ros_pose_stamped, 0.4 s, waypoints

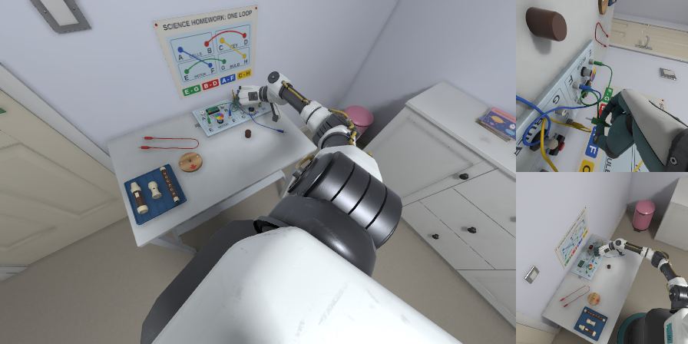R 554 -593 104, 80 -37 -48, 43 90 4, 1, tips 18 33 107, 19 53 110, 7 45 63, -10 43 56, -22 42 51. Base. Head -52 57. Camera 76 -61 639, 26 -43 -87, -78 -62 7
pose: {position: {x: 0.5536, y: -0.5929, z: 0.1040}, orientation: {x: 0.202, y: 0.836, z: -0.098, w: 0.502}}
gripper: {position: 0.0014}
thumb: {thumb_x: 0.0183, thumb_y: 0.0326, thumb_z: 0.1075}
index: {index_x: 0.0188, index_y: 0.0528, index_z: 0.1096}
middle: {middle_x: 0.0067, middle_y: 0.0451, middle_z: 0.0629}
ring: {ring_x: -0.0098, ring_y: 0.0427, ring_z: 0.0557}
little: {little_x: -0.0219, little_y: 0.0415, little_z: 0.0506}
base: {forward: 0.0000, left: 0.0000, turn_left: 0.000}
head: {pan: -0.906, tilt: 0.991}

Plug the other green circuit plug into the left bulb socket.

pose: {position: {x: 0.5519, y: -0.5959, z: 0.0708}, orientation: {x: 0.193, y: 0.827, z: -0.119, w: 0.514}}
gripper: {position: 0.0000}
thumb: {thumb_x: 0.0182, thumb_y: 0.0375, thumb_z: 0.1036}
index: {index_x: 0.0211, index_y: 0.0419, index_z: 0.1026}
middle: {middle_x: 0.0067, middle_y: 0.0451, middle_z: 0.0619}
ring: {ring_x: -0.0108, ring_y: 0.0426, ring_z: 0.0559}
little: {little_x: -0.0215, little_y: 0.0415, little_z: 0.0507}
base: {forward: 0.0000, left: -0.0001, turn_left: 0.000}
head: {pan: -0.903, tilt: 0.991}
